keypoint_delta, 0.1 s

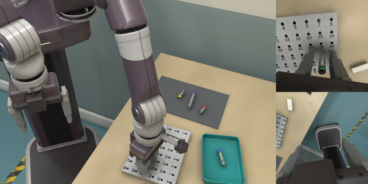R -222 514 436, 0 100 0, -96 0 -29, 94. L 19 692 430, 0 100 0, -59 0 -81, 38. Camera 722, -1 70 72, 100 1 0

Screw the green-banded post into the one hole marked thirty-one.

R500500500500500500500500500 L500489500500500500500500500
